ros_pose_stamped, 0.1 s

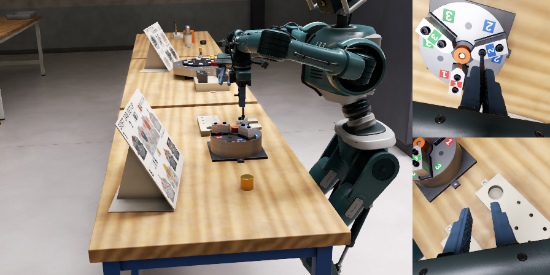R 402 -302 199, 31 55 -77, 86 -50 -1, 26. L 383 14 194, 0 0 -100, -1 100 0, 6. Base. Camera 671 1836 692, -8 -94 -32, -100 9 -2
right_pose: {position: {x: 0.4021, y: -0.3022, z: 0.1993}, orientation: {x: -0.818, y: -0.467, z: -0.289, w: 0.171}}
right_gripper: {position: 0.0260}
left_pose: {position: {x: 0.3833, y: 0.0138, z: 0.1940}, orientation: {x: -0.004, y: 1.000, z: 0.001, w: 0.002}}
left_gripper: {position: 0.0056}
base: {forward: 0.0000, left: 0.0000, turn_left: 0.000}

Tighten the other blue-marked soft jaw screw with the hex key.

right_pose: {position: {x: 0.4020, y: -0.3021, z: 0.1990}, orientation: {x: -0.818, y: -0.467, z: -0.289, w: 0.171}}
left_pose: {position: {x: 0.3829, y: 0.0159, z: 0.2000}, orientation: {x: -0.255, y: 0.967, z: 0.002, w: 0.002}}
left_gripper: {position: 0.0000}
base: {forward: -0.0001, left: 0.0001, turn_left: 0.000}
